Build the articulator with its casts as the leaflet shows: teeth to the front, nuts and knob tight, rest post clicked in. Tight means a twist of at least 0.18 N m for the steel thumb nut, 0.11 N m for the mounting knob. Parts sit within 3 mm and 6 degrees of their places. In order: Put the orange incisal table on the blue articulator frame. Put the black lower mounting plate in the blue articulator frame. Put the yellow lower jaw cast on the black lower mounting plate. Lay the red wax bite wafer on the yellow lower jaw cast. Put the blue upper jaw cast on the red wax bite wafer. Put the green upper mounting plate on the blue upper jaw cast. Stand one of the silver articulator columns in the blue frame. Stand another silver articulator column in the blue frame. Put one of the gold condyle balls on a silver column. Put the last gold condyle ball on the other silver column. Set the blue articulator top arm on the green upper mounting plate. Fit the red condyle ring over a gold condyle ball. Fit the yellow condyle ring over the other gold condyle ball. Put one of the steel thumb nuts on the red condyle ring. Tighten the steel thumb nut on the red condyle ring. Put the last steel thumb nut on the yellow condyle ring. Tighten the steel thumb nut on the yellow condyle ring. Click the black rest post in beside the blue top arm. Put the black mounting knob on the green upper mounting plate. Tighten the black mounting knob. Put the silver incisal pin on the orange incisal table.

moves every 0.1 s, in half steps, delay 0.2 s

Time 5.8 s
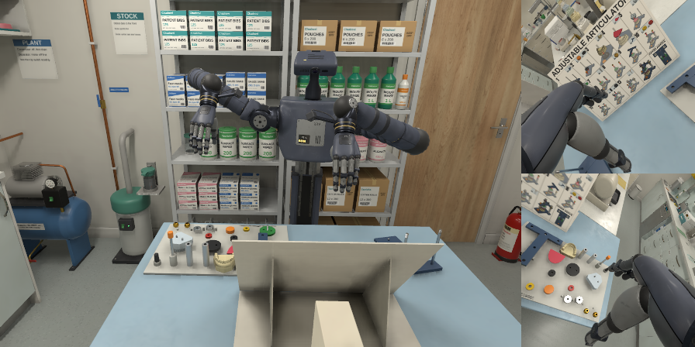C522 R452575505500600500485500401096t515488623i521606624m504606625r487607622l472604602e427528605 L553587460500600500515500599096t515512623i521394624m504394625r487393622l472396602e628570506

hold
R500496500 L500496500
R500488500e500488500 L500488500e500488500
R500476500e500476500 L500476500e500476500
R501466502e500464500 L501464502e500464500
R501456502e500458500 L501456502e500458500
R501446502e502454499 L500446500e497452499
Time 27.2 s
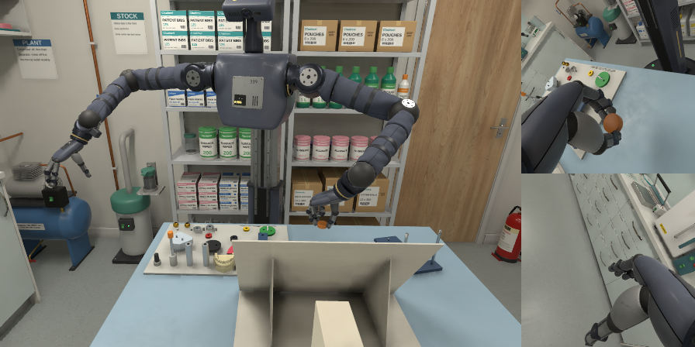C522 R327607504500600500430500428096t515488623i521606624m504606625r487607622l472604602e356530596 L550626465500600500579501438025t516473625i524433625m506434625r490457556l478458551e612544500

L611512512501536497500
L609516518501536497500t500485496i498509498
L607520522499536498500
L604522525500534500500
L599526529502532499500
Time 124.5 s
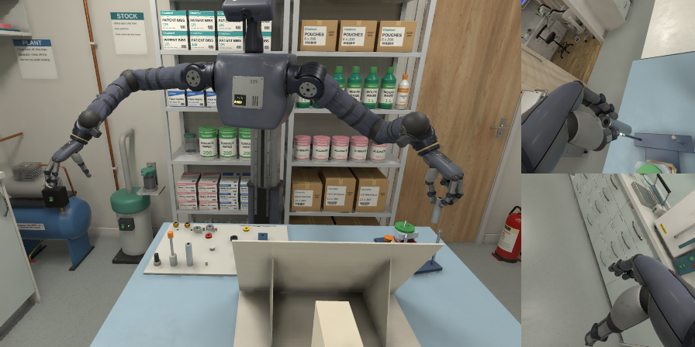C522 R327607504500600500430500428096t515488623i521606624m504606625r487607622l472604602e356530597 L622594442503600499434503575009t515466624i524443626m505441625r490457556l478458551e609570537

L512524504499496498500
L501516502
L500506500
hold
L500500500
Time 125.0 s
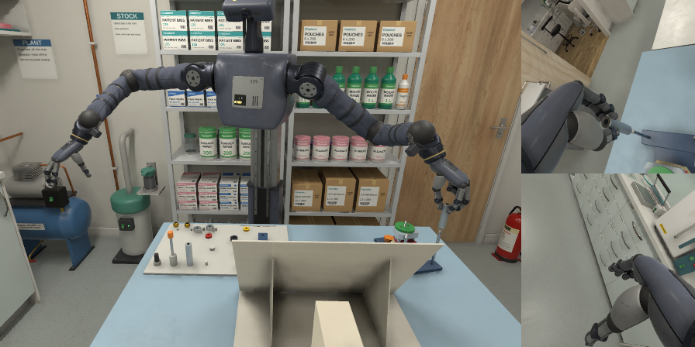C522 R327607504500600500430500428096t515488623i521606624m504606625r487607622l472604602e356530597 L628600444504600500430503572009t515466624i524443626m505441625r490457556l478458551e608572540

Lt501486496
hold
hold
hold
hold
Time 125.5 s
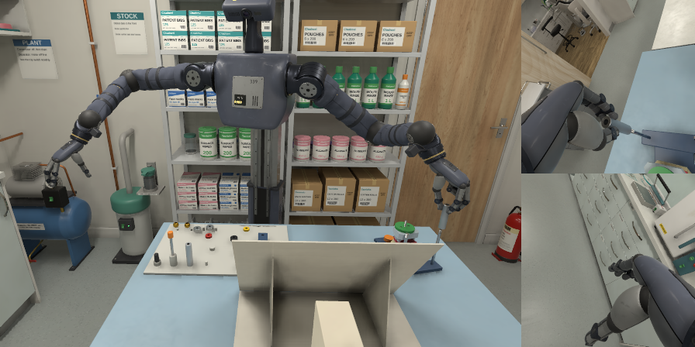C522 R327607504500600500430500428096t515488623i521606624m504606625r487607622l472604602e356530597 L628601444504600500430503572009t515466625i524443626m505441625r490457556l478458551e608572540

L499498498
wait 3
L498500501
L498502501501500502500
L499504503
L500504500499500503500
L500504500
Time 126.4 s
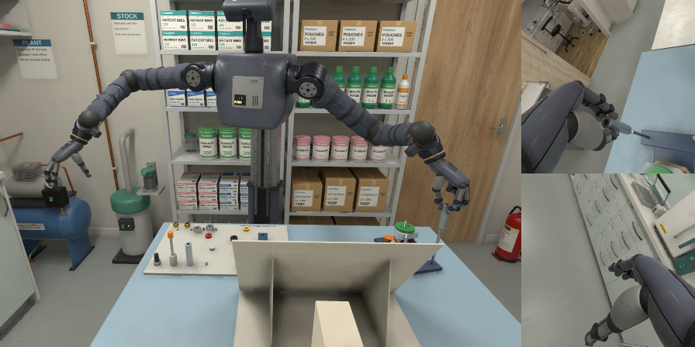C522 R327607504500600500430500428096t515488623i521606624m504606625r487607622l472604602e356530597 L628601444503600500430502572009t515466625i524443626m505441625r490457556l478458551e608572540

L500504500
L500506500
L500506500
L501506502
L501506502
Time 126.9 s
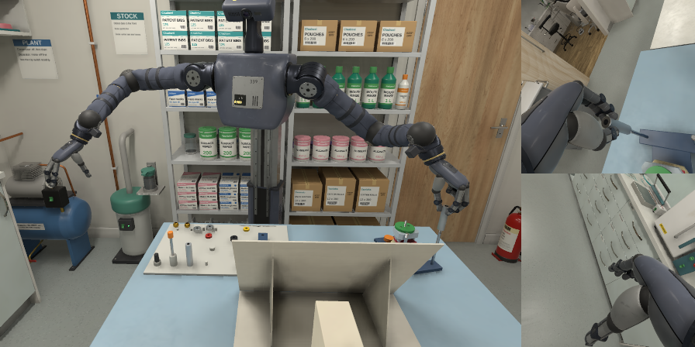C522 R327607504500600500430500428096t515488623i521606624m504606625r487607622l472604602e356530597 L628602444502600500430502572009t515466625i524443626m505441625r490457556l478458551e607572540

L498508501
L498508501
L500506500
hold
hold
